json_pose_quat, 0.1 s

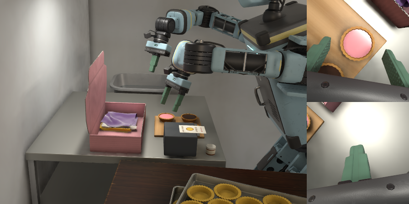R 546 -186 174, 25 34 -91, 82 -57 1, 0. L 467 7 78, 33 19 -93, 50 -87 0, 84. Base. Camera 509 1333 580, 2 -94 -35, -100 -3 3
{"right": {"position": [0.546, -0.186, 0.174], "rotation": [0.095, -0.865, -0.452, -0.194], "gripper": 0.000}, "left": {"position": [0.467, 0.007, 0.078], "rotation": [0.051, -0.948, -0.253, -0.186], "gripper": 0.084}, "base": [0.000, 0.000, 0.000]}

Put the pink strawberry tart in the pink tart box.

{"left": {"position": [0.468, 0.007, 0.069], "rotation": [0.052, -0.946, -0.257, -0.190]}}
